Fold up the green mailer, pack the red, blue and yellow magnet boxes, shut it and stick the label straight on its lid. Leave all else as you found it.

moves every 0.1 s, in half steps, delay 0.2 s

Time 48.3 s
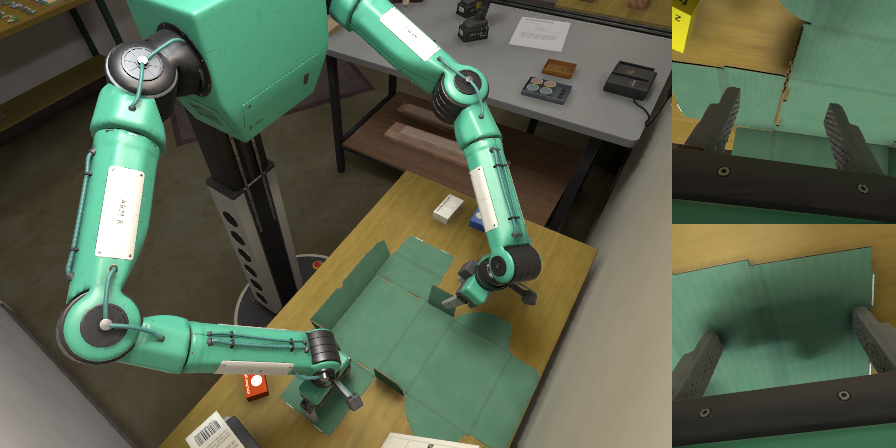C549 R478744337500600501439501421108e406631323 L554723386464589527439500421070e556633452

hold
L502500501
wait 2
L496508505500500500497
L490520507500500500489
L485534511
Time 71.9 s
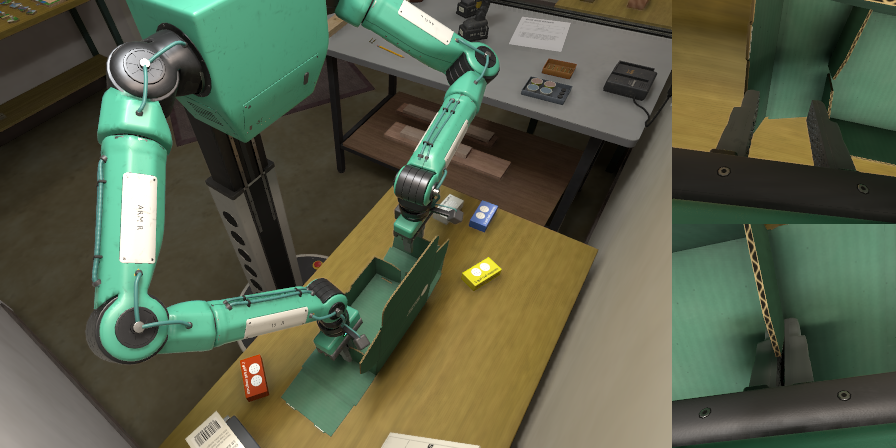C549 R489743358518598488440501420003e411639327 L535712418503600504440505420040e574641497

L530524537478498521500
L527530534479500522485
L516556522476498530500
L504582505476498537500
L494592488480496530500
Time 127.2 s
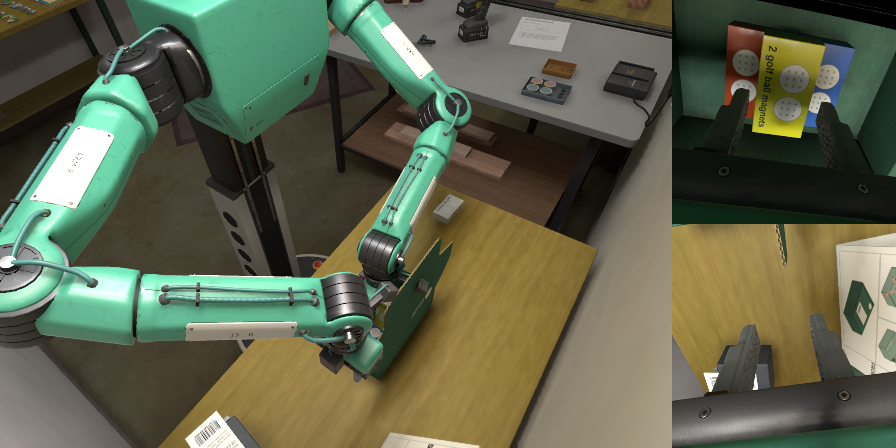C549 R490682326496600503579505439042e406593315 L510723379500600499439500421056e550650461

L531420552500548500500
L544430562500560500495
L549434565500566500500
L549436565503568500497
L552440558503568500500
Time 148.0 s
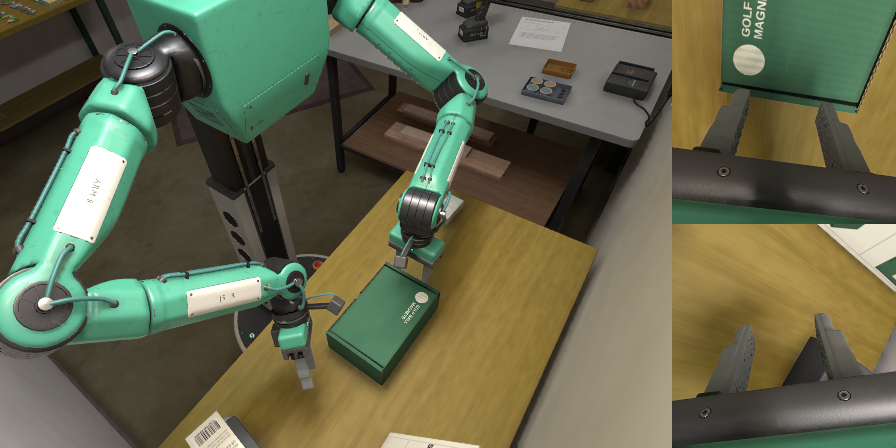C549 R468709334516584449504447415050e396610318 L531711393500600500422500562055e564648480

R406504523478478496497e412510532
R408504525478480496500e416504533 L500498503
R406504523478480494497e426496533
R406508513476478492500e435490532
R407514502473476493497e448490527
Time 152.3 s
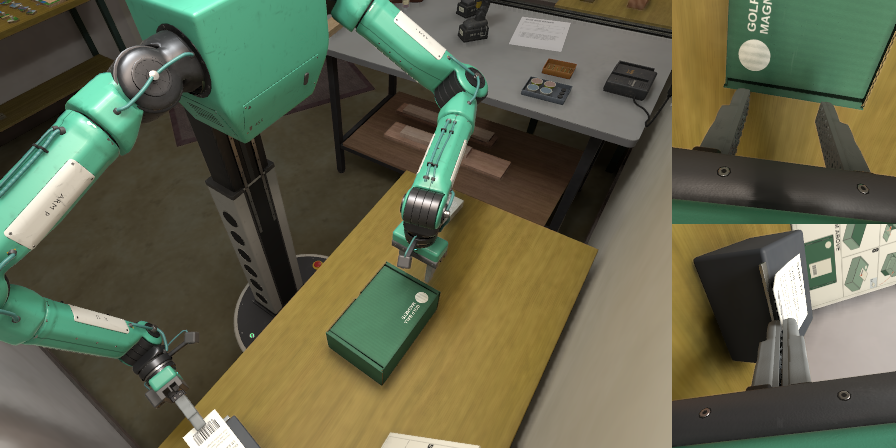C549 R416722315565537433525407473000e360614332 L532711393500600500422500562055e564648480

R516414519500498500500
R543440536
R568472549500496500500
R584490554
R586498555500496500500
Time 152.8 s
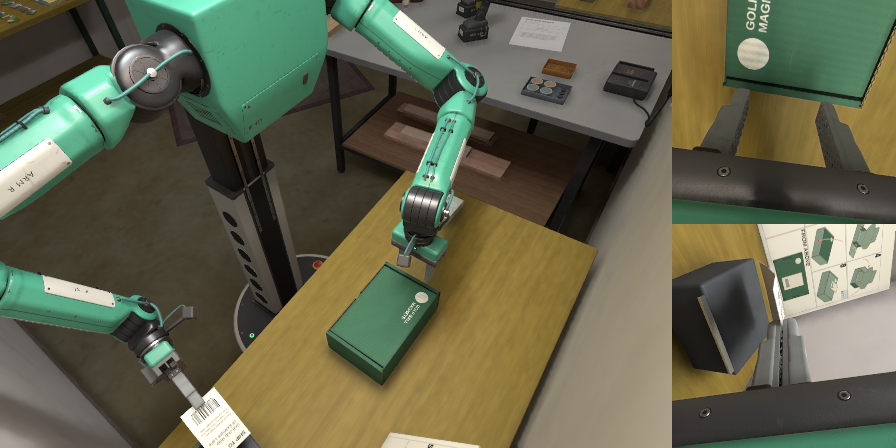C549 R423703321565538434527407473000e351599335 L532711394500600500422500562055e564648481

R582498557498496499500e544548477
R581498559498496499500
R584498558500496500500
R584500558500496500500
R585500557500496500500
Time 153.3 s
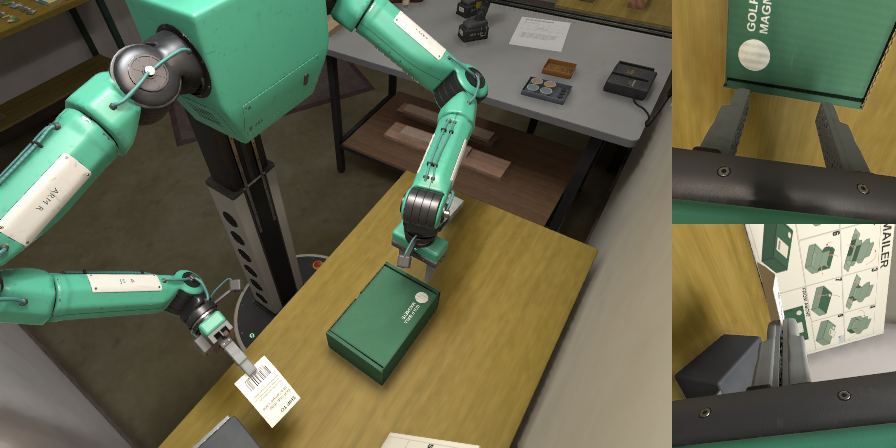C549 R446703335567538436528407475000e361611331 L532711393500600500422500562055e564648480

R584498558500496500500e568558488
R582498557500496500500e574556490
R583498556500496500500e574556497
R582498557500496500500e576556501
R581500559500496500500e580556506
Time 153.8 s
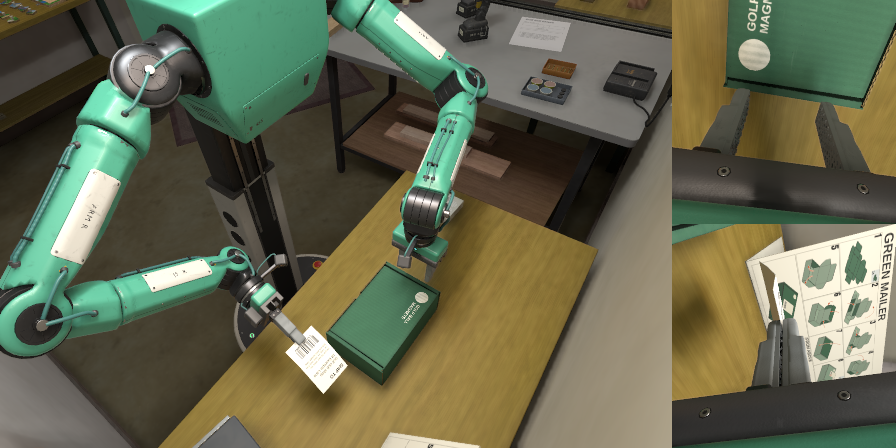C549 R469703351570538439529407475000e378628327 L532711393500600500422500562055e564648480

R582500557498496499500e581554512
R580502560e581554517
R575506567500498500500e584556524
R565510570e579554530
R551512559e563544529
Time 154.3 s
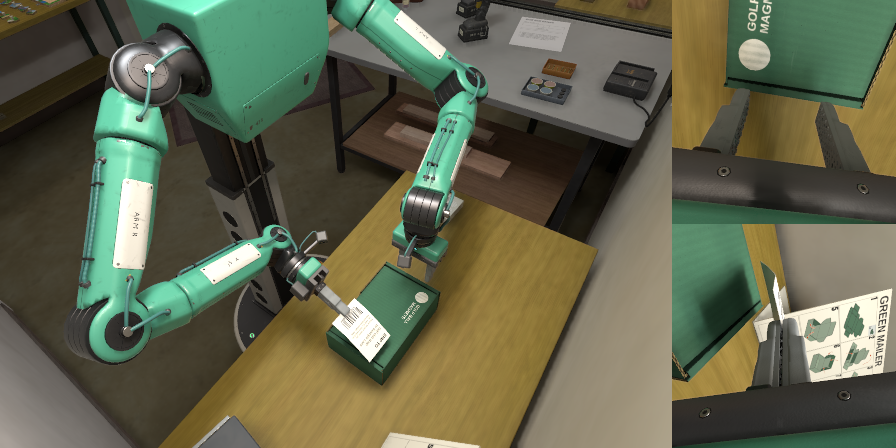C549 R490704365572537441529407477000e401644330 L532711393500600500422500562055e564648480

R533508544e542530523
R514504525e522514511
hold
hold
hold
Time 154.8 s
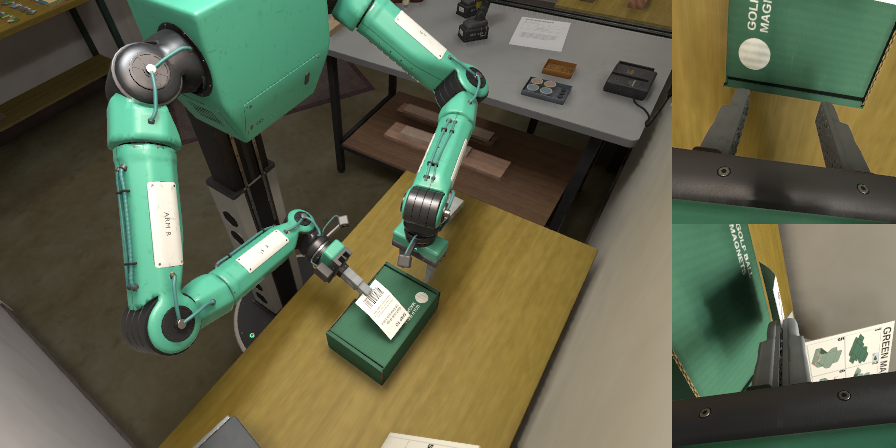C549 R502706378572538441529407477000e415654337 L532711394500600500422500562055e564648480

R498518503
R494536505 L497498500
R491542509 L490500490
R491540509 L478502476500500500496
R491536509 L462502457
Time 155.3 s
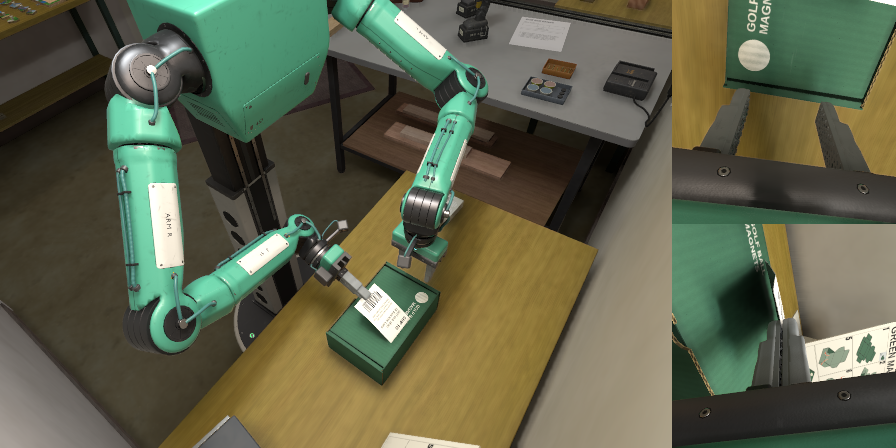C549 R501712378572538441529407477000e415656338 L532711393500600500422500562055e564648480

R490532507e504510508 L448504442500500500497
R491526506 L441506435
R494518505 L442508433
R496510505 L453526446498502499500
L464544461
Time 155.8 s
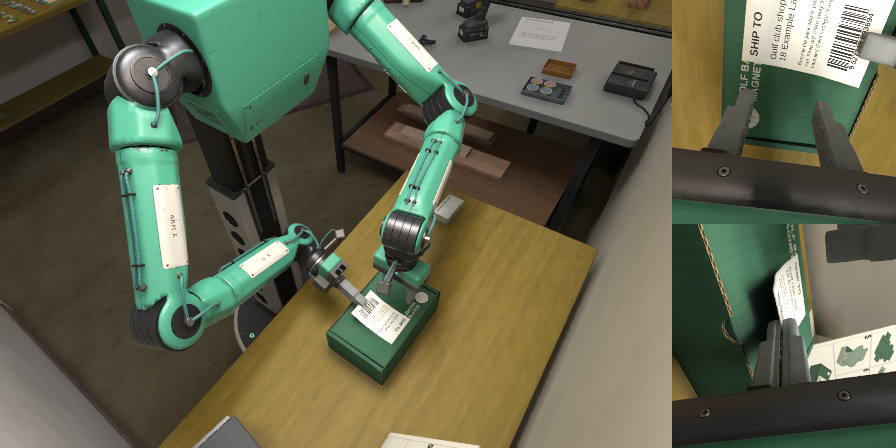C549 R499721380572537441529407477000e415660342 L519713378500600501422500562048e555650466

R499498504 L480548480
L494542495
R499498504500498500500 L502530504
L499516504499500502500
L499508504
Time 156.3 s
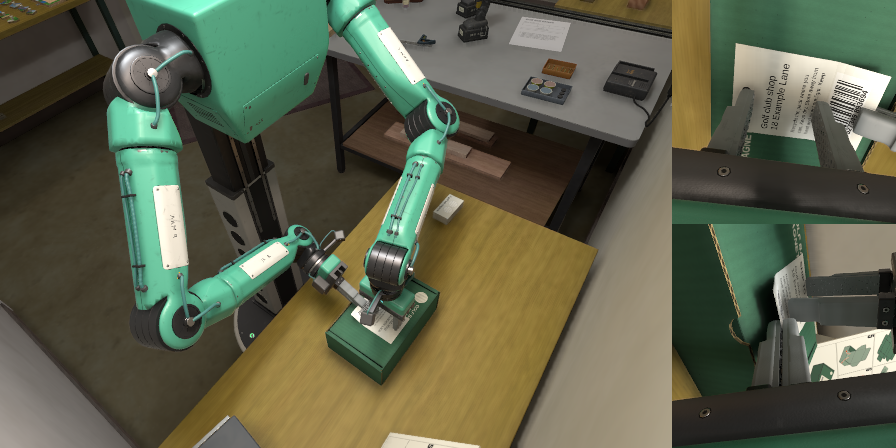C549 R499722380572538442529407477000e415661342 L513724370501600500422500563048e544653457

hold
hold
R499494504
R498490506500500500512
R495488506
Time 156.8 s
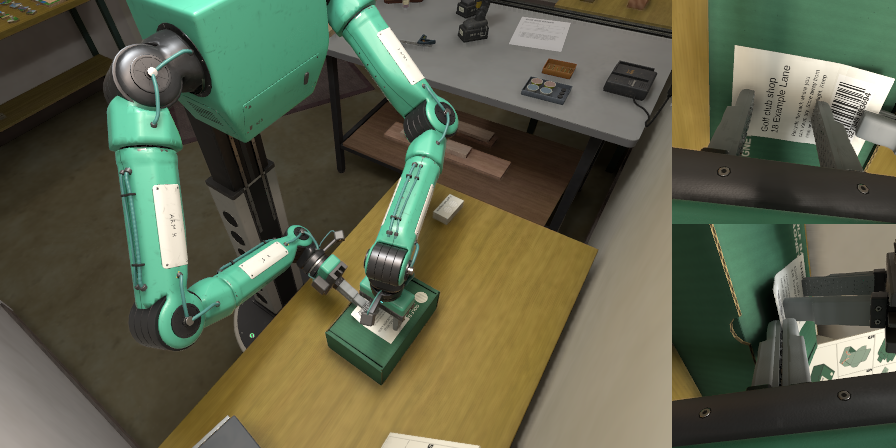C549 R499722380572538442529407477000e415660342 L513724370501600500422501563048e543653457

R492490511
R481492519
R471494519500500500508 L500504503
R451490516e476496495 L500492503e505492496
R433482508503500502512e462484485 L495480506
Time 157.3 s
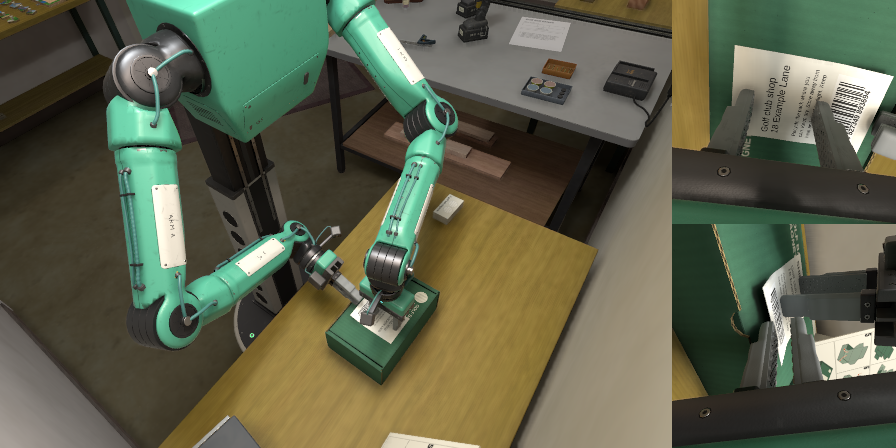C549 R497720382572538442530407476012e414661342 L513724370501600499422501563048e543653457

R426476486504500505500e444466472 L478478521
R427472464503500507512e435448463 L463486535
R426470456505500506500e432436461 L473504527
R427472454505500506511 L489520512
R431474455505500506500 L498520503
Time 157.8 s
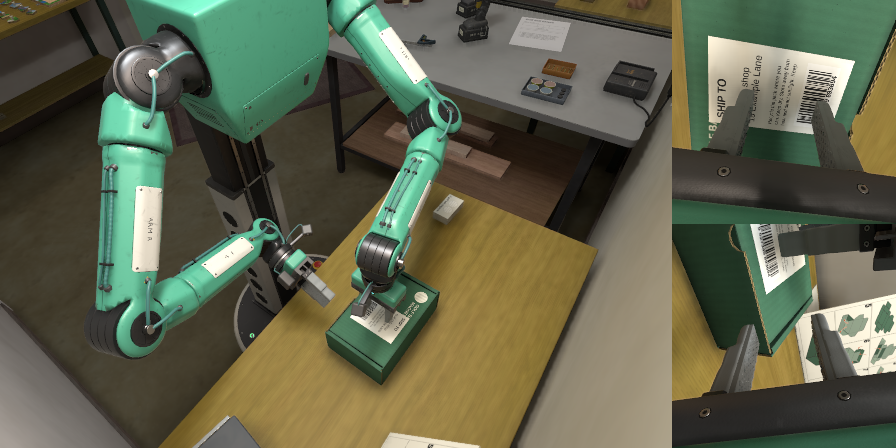C549 R478714378570543443534410473044e401654337 L508721375500600500422500563048e545653459

R435474457505500506505 L499512502
R449478468504500505500 L500506503
R467486481502500504500 L500504503
R484494491 L500490503
R495496496 L502470507
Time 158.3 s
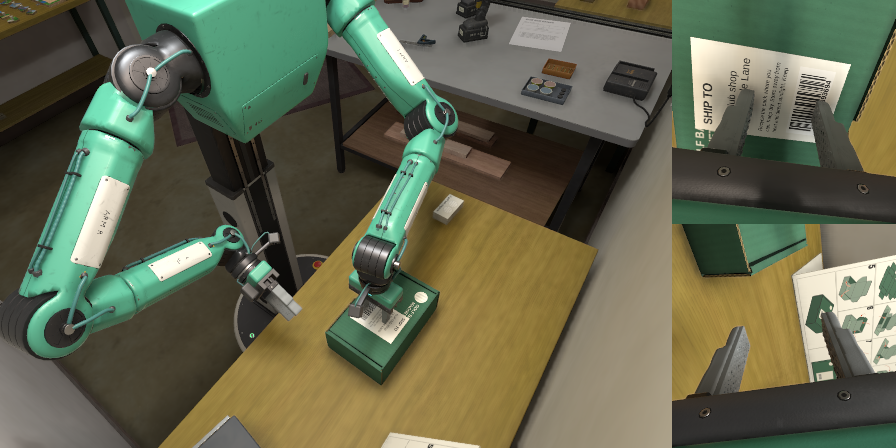C549 R461708367568549446539413469060e381635330 L507725375500600500422501563048e544655459

L515450523
R499498504 L527442544500500500504
L539450563
L546462573500500500506
L549466575e555482567
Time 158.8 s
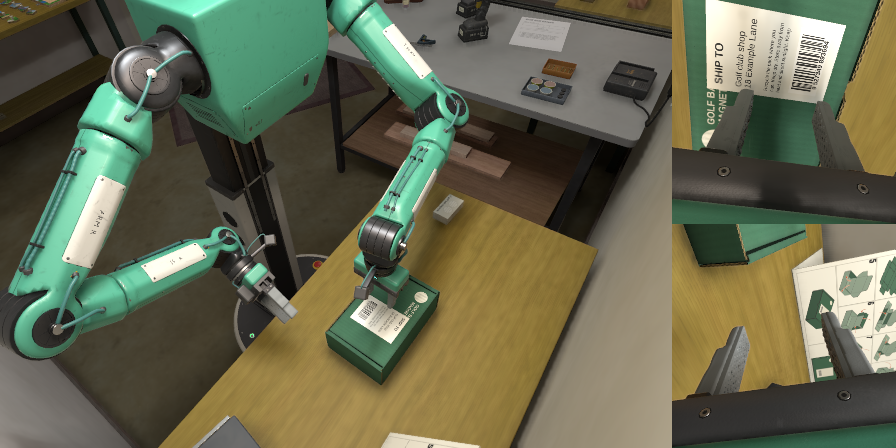C549 R459708366568550446539413469060e379633329 L511714381500600500422500563052e550653464

L549466575500500500503e552478568
L547466574
L544470572
L535476557
L523482539
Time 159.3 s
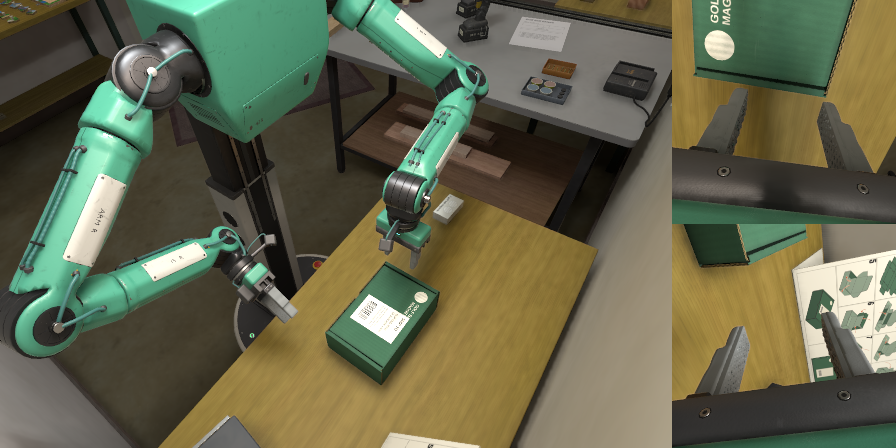C549 R460708366568550446539413469060e379633330 L525705401500600499422501563058e565648483

L510490520
hold
hold
hold
hold
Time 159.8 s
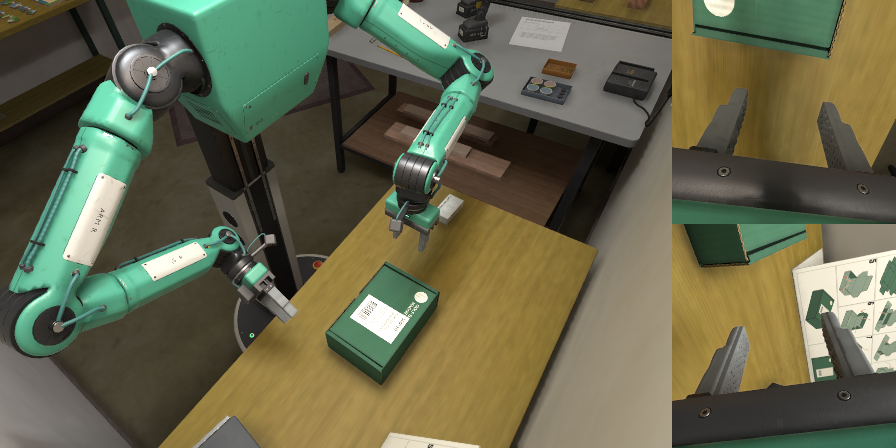C549 R459708366568550446539413469060e379633330 L529702408500600499422501563058e570646492

hold
R501498506
L502500504
hold
hold
hold
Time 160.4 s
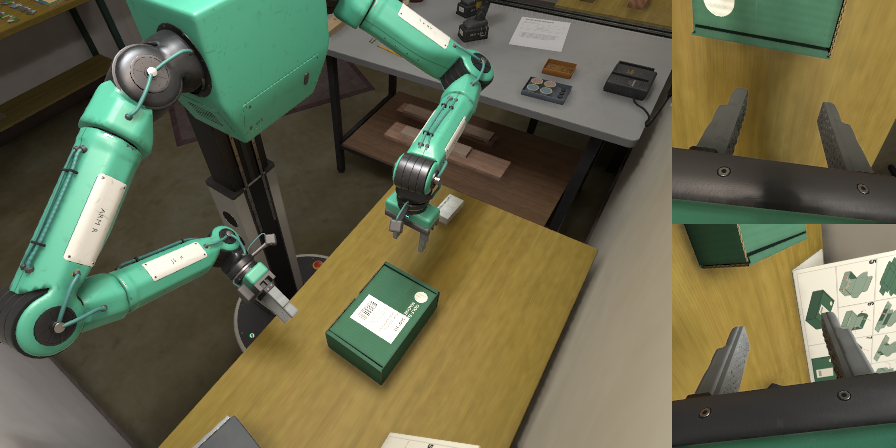C549 R460708366568550446539413469060e379633330 L529702408500600500422500563058e570646492

hold
hold
hold
hold
hold
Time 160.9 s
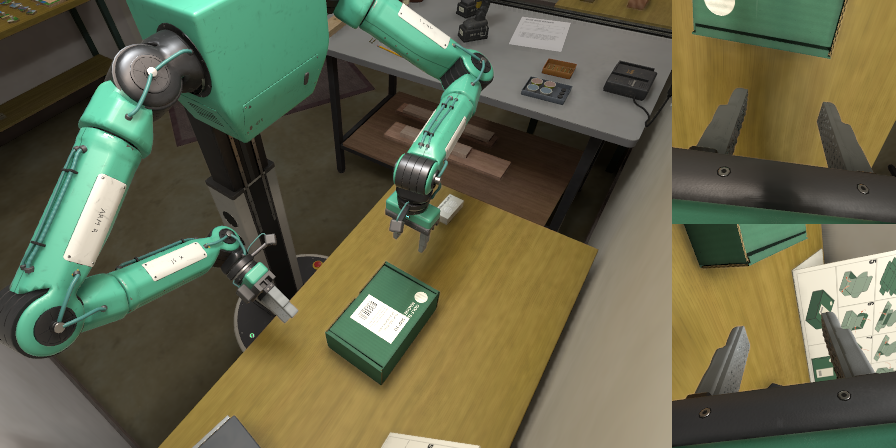C549 R460708366568550446539413469060e379633330 L529702408500600500422500563058e570646492

hold
hold
hold
hold
hold
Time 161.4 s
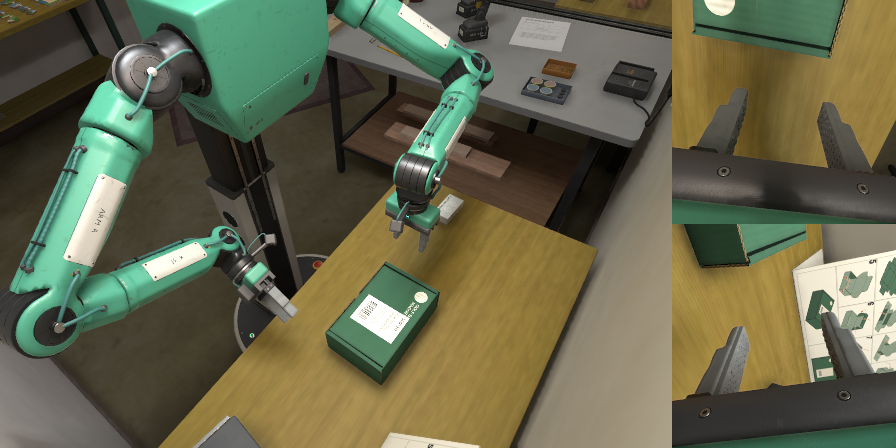C549 R460708366568550446539413469060e379633330 L529702408500600500422500563058e570646492

done
